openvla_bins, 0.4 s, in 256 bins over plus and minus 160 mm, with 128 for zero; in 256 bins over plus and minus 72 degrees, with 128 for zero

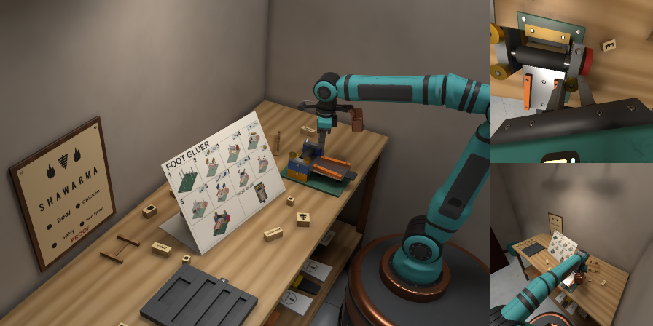R 277 -74 1835, -2 81 59, 11 -58 81, 24. Base. Camera 1110, 2 -81 -58

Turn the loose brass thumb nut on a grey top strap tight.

128 128 129 128 128 128 84 128 128 128
